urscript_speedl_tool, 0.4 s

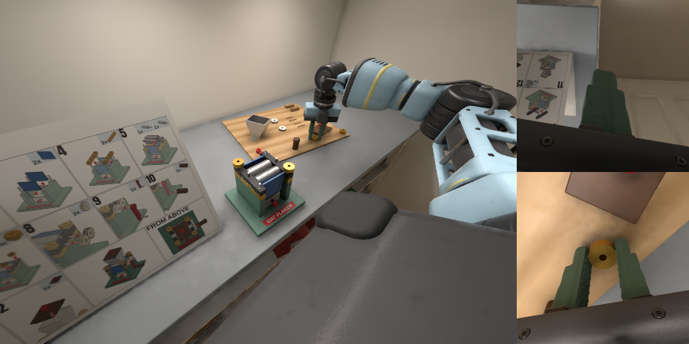R 216 359 569, 0 100 0, 99 0 -13, 24. L -433 138 -141, 0 100 0, -89 0 -45, 0. Base. Head -42 44. Camera 386, 0 69 72, 100 0 0

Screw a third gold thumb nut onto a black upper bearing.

speedl(in_tool([-0.011, -0.006, -0.047, 0.00, 0.00, -0.15]), a=5) # right
rq_move(255) # right
speedl(in_tool([0.000, 0.000, 0.000, 0.00, 0.00, 0.00]), a=5) # left
rq_move(255) # left
set_base([0.000, 0.000, 0.000])
set_head([0.00, 0.00])
